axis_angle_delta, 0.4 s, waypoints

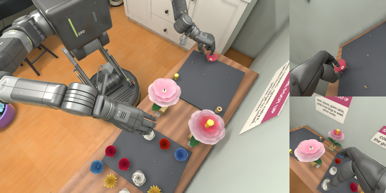R 624 -100 224, -14 31 -94, 91 41 0, 96, tips 15 -12 123, 21 106 124, 4 106 125, -13 107 122, -28 104 102. L 538 443 51, 29 18 -94, -81 -48 -34, 8, tips 15 -30 125, 15 -64 126, 7 -44 74, -10 -40 66, -22 -39 60. Base. Camera 806 -193 747, -38 26 -89, 64 77 -5

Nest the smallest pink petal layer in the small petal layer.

right position: 0.0 0.0 0.0
left position: 0.2 0.2 -1.5; rotation: 0.00 -0.99 0.12 0.1; gripper: 0.9; thumb: 0.0 0.1 0.0; index: 0.0 -0.1 0.0; middle: 0.0 0.0 -0.1; ring: 0.0 0.0 0.0; little: 0.0 0.0 0.0
base: 0.0 0.0 0.0
